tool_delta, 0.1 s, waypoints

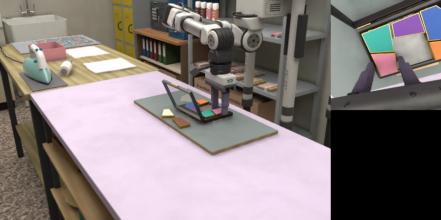R 162 430 1081, 1 100 -1, -40 2 92, 48. Camera 468, -1 37 93, 100 3 0

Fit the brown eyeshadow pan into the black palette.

R503501482501499500507
